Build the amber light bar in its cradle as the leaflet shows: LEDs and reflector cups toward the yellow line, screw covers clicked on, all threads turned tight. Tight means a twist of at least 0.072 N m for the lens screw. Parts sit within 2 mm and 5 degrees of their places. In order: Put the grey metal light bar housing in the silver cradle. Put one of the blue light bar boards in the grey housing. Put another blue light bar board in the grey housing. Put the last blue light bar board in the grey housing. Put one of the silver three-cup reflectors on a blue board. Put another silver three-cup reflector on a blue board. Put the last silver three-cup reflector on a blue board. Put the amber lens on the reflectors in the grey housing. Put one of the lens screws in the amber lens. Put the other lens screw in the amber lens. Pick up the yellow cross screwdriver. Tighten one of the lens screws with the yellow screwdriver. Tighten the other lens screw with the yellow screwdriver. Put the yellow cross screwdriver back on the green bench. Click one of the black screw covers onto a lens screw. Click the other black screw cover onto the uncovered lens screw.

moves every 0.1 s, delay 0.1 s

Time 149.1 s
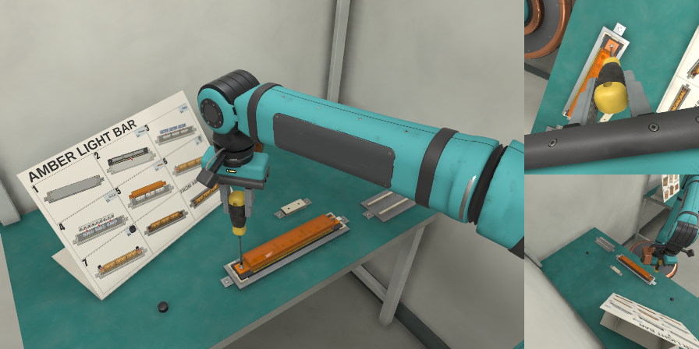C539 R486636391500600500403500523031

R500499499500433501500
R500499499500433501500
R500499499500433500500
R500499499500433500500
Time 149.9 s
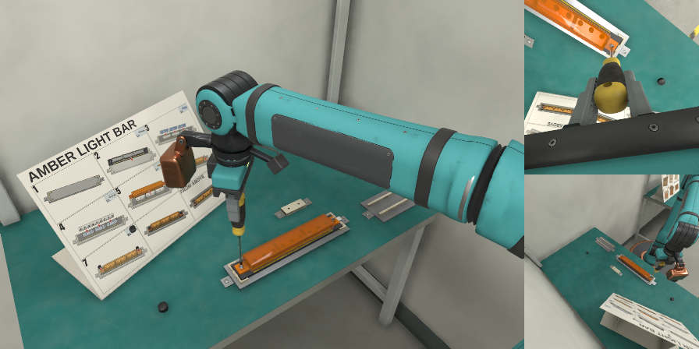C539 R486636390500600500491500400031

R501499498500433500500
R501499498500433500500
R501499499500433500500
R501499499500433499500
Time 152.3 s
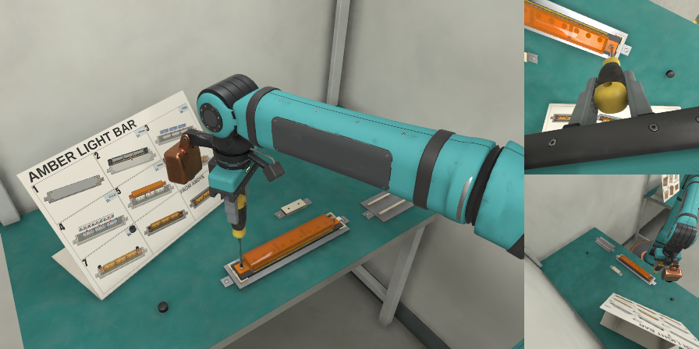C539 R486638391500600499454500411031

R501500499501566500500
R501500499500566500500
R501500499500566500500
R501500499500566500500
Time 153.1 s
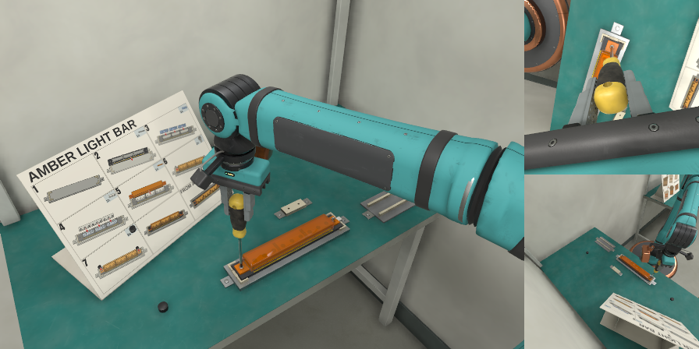C539 R486638391500600499412500548031

R501500498501566500500
R500500499500565500500
R500500499500560500500
R500500499500553500500
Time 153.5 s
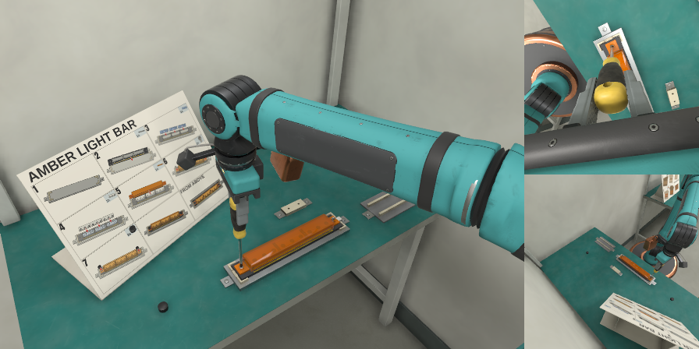C539 R486638390500600500471500596031

R500500499500543500500
R501500499500534500500
R501500500500525500500
R501500499500518500500
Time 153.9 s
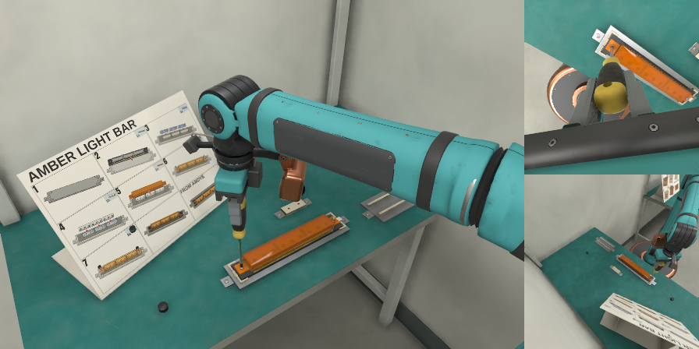C539 R486638390500600500521500598031

hold
R501500499500505500500
hold
hold
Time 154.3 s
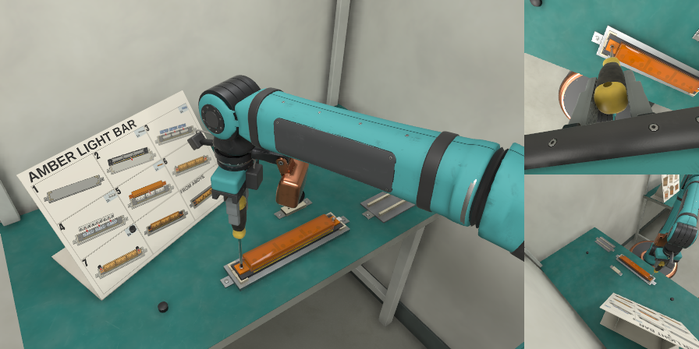C539 R486638390500600500532500595031

hold
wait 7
R501500500500496500500
R501500500500492500500
R501499500500492500500
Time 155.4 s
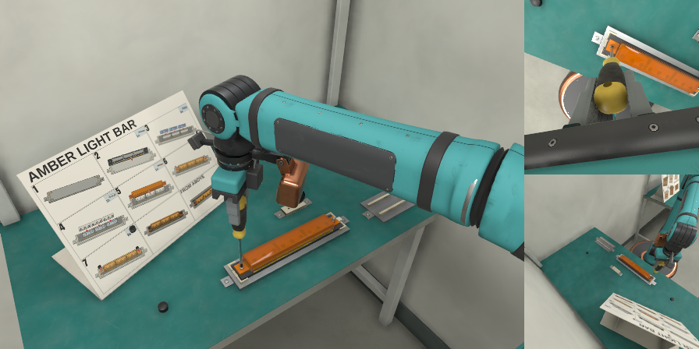C539 R486638390500600500530500595031

R500497499
R500494499
R501491499501499500500
R501487500500498500500
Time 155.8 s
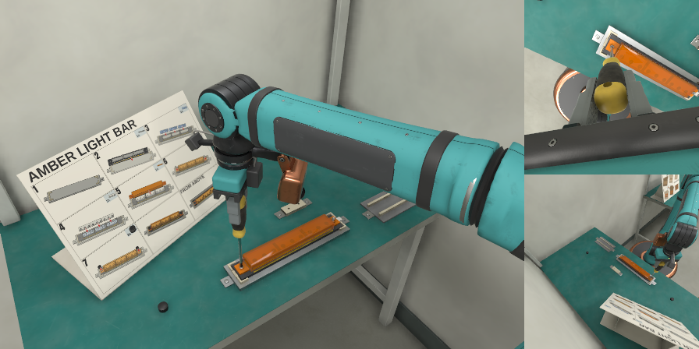C539 R486637390500600500525500597031

R503484500500495500500
R506479503500486500500
R512475506500475500500
R518475511500462500500
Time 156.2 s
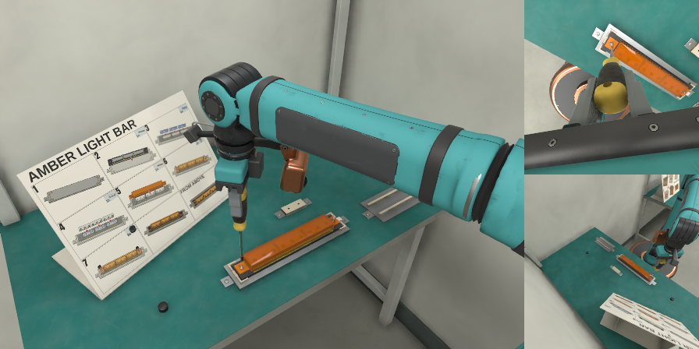C539 R487633390500600500519500598031

R522479514500453500500
R525485516501448500500
R526488516501446500500
R526491516501446500500
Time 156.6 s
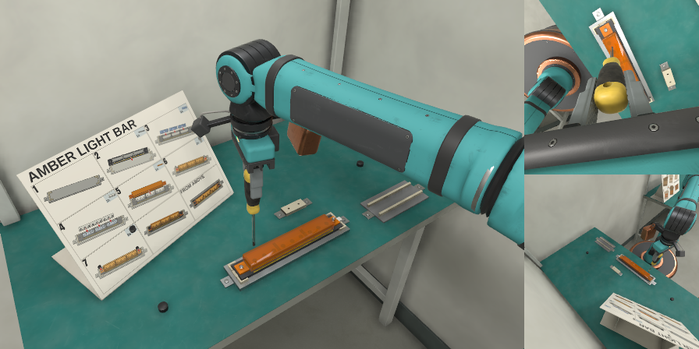C539 R493625395500600499468501595031

R526493516501446500500
R526495517501446500500
R527496517501446500500
R527497517501446500500
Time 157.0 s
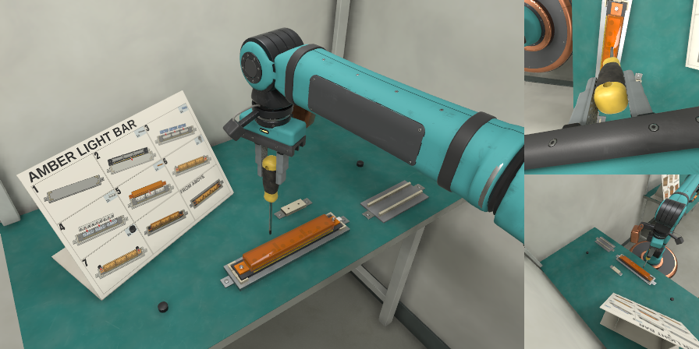C539 R503623402500600500413500550031

R527498516500446500500
R527499516500446500500
R527500516500446500500
R527501517501446500500
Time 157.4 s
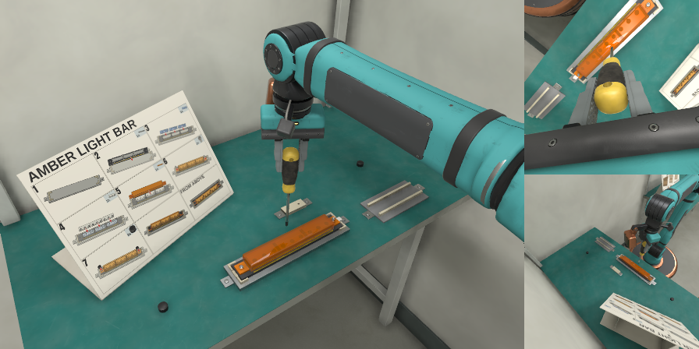C539 R512623408500600499401500487031

R527501516501446500500
R527501516501446500500
R526502516500446500500
R526504516500446500500
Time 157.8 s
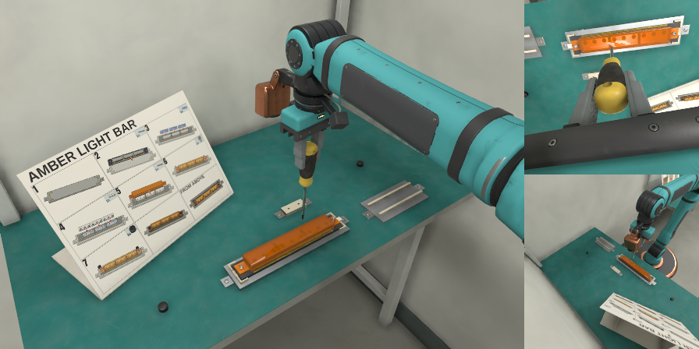C539 R520623413500600500423500436031

R526505516500446499500
R527506516501445500500
R526506515501445500500
R526509515500445500500
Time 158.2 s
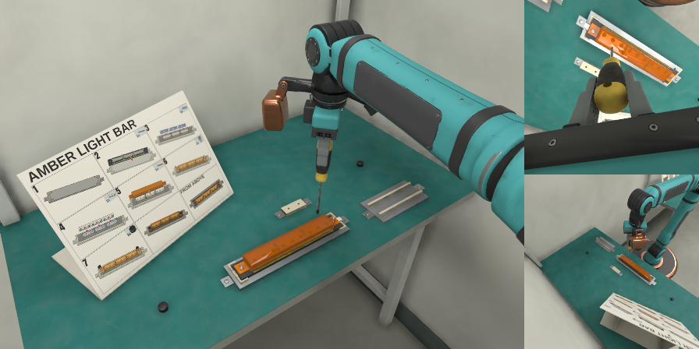C539 R530626420500600500486500401031

R524510514500447499500
R521513512500451499500
R517513509500458499500
R511511505500469500500
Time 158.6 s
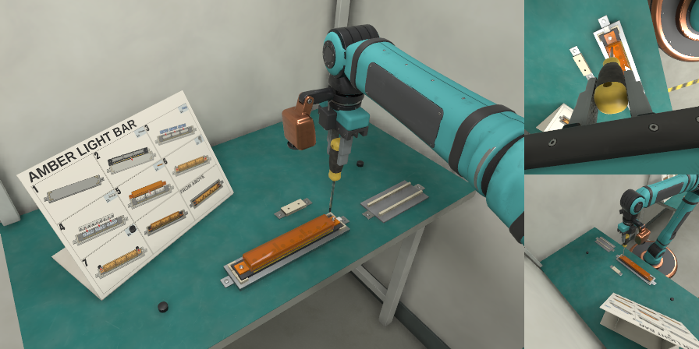C539 R538630425500600500546500411031

R506508503500479500500
R503504501501489500500
hold
hold
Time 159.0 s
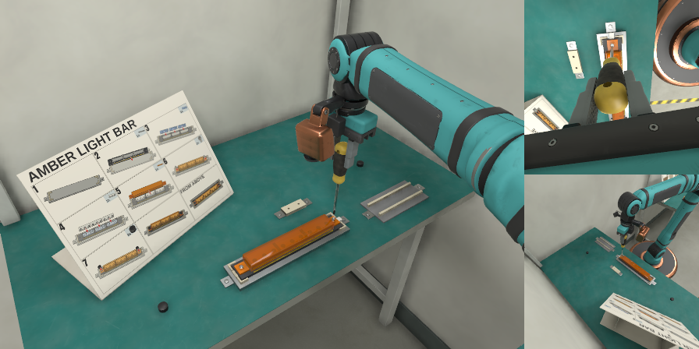C539 R540633427500600500567500426031

R500499498
hold
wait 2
R500500499
R500502499
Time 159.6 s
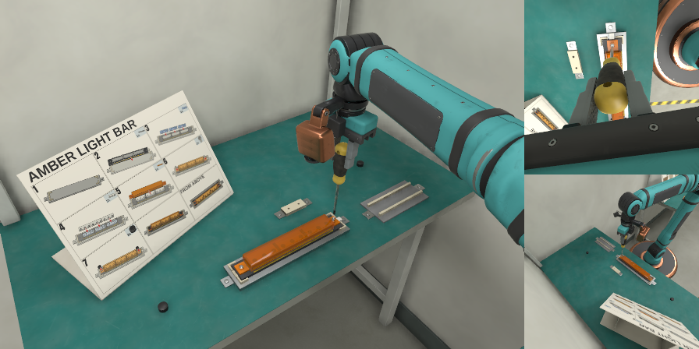C539 R540633426500600500567500426031

R500504498
R500506498
R501506498
R501506499
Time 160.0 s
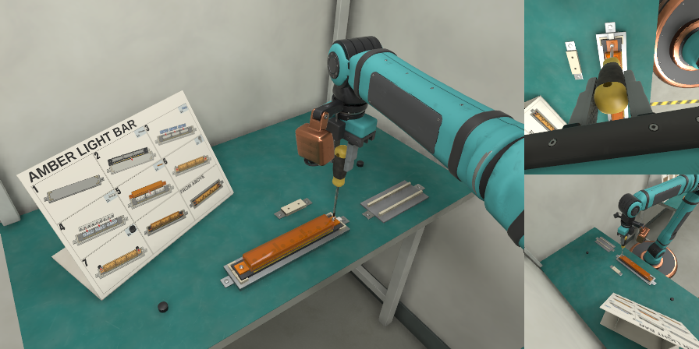C539 R540635426500600500567500426031

R501504500
R500503499
hold
hold
